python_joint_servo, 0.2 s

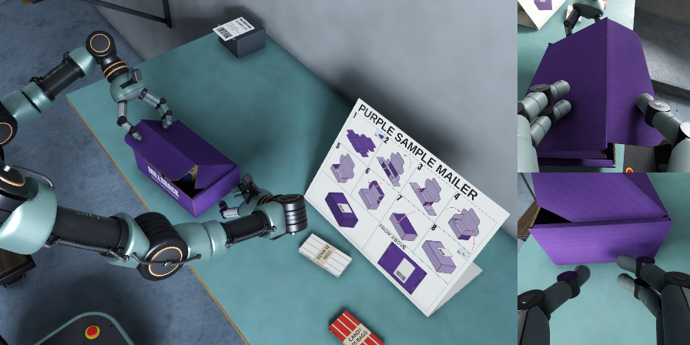R joints 34 12 41 64 -92 -20, 549 -160 54, -6 83 -56, 100 8 0, 28, tips 0 -23 146, 12 22 147, -12 22 147. L joints 15 5 90 64 -100 23, 489 69 167, -3 -84 -54, -98 -7 17, 71, tips 0 44 146, 12 -44 147, -12 -44 147. Torso joints 851. Base. Camera 63 -839 1150, 42 49 -77, 76 -65 0
right.servo_j([0.586, 0.202, 0.712, 1.116, -1.613, -0.349])
right.gripper.move(0.028)
right.move_thumb(0.000, -0.023, 0.146)
right.move_index(0.012, 0.022, 0.147)
right.move_middle(-0.012, 0.022, 0.147)
left.servo_j([0.259, 0.086, 1.579, 1.114, -1.738, 0.408])
left.gripper.move(0.071)
left.move_thumb(0.000, 0.044, 0.146)
left.move_index(0.012, -0.044, 0.147)
left.move_middle(-0.012, -0.044, 0.147)
torso.move(0.851)
base.move(0.000, 0.000, 0.000)

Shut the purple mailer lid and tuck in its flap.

right.servo_j([0.585, 0.203, 0.715, 1.116, -1.612, -0.347])
right.gripper.move(0.073)
right.move_thumb(0.000, -0.048, 0.146)
right.move_index(0.012, 0.047, 0.147)
right.move_middle(-0.012, 0.047, 0.147)
left.servo_j([0.259, 0.085, 1.579, 1.114, -1.739, 0.410])
left.gripper.move(0.070)
left.move_thumb(0.000, 0.045, 0.146)
left.move_index(0.012, -0.043, 0.147)
left.move_middle(-0.012, -0.041, 0.147)
